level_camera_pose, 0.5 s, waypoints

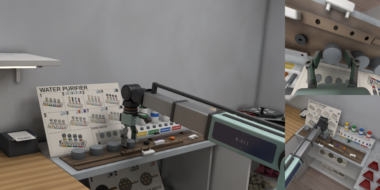R -34 465 1425, 0 100 0, -51 0 -86, 69. Base. Camera 495, 1 17 99, 100 -6 0
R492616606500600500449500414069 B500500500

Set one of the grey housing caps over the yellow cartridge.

R492615606500600500449500414045
